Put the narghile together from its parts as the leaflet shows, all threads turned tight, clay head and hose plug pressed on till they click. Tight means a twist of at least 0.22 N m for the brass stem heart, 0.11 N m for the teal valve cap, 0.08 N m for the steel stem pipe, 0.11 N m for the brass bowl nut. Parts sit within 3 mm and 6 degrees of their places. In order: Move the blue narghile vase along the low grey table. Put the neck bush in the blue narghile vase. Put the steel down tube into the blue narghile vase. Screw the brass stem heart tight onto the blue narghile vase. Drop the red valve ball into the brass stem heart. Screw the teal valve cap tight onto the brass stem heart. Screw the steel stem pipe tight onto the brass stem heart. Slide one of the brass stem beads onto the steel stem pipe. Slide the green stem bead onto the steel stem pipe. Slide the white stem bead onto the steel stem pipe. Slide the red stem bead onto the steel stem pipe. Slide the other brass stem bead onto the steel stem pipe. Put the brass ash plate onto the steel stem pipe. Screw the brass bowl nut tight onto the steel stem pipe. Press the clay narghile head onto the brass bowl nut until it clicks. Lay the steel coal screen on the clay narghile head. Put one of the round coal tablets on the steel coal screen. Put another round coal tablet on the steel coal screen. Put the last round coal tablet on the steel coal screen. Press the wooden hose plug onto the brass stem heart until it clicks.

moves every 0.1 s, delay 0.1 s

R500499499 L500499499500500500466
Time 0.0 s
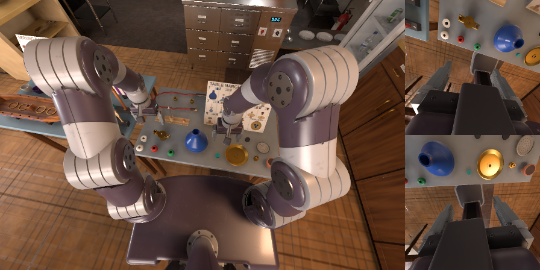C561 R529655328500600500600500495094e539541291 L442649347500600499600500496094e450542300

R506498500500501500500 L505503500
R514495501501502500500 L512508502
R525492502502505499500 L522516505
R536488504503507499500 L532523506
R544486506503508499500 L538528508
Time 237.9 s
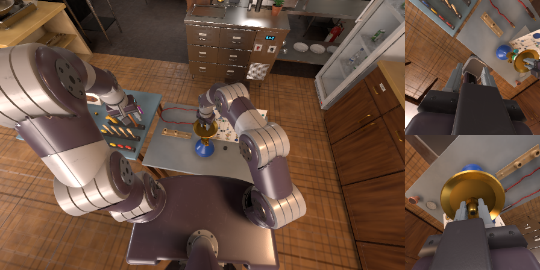C561 R507695370500600500426500567027e524588325 L426637342496599513594500534045e448536284

R501501498500555500500
R501501498500555500500
R502501499500554500500
R502501499500554500500
R501501498501555500500
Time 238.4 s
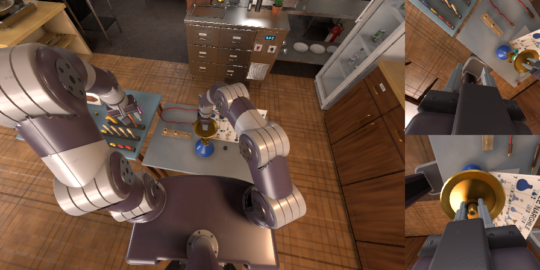C561 R507695370500600500520500598027e524588325 L426637342496599513594500534045e448536284

R501501498501555500500
R502501499500555500500
R502501499500554500500e501505498 Le500500502
R501501498500555500500
R501501498500555500500
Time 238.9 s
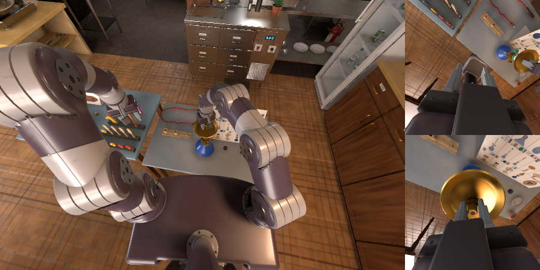C561 R507695370500600500598500521027e524589325 L426637342496599513594500534045e448536284

R502501498500554500500
R502501498500554500500
R501501498500555500500
R501501498500555500500
R502501498500555500500
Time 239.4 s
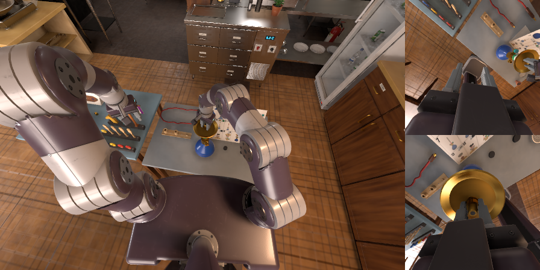C561 R507695370500600500576500435027e524589324 L426637342496599513594500534045e448536284

R502501498500556500500
R501501498500554500500
R501501498500554500500
R501501499500555500500
R501501499500556500500
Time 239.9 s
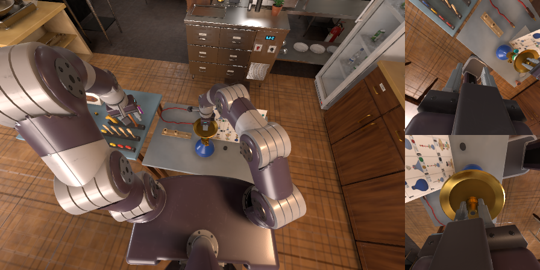C561 R507695370500600500482500402027e524589324 L426637342496599513594500534045e448536284

R501501498500555500500
R501501498500551500500
R501501499500532500500
hold
hold
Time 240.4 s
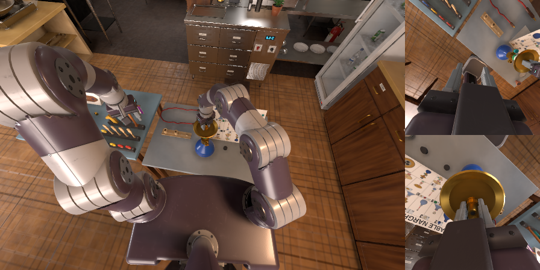C561 R507695370500600500416500446027e524589325 L426637342496599513594500534045e448536284

hold
R501501498500500500517
hold
hold
R501499500
R501498499500487500500
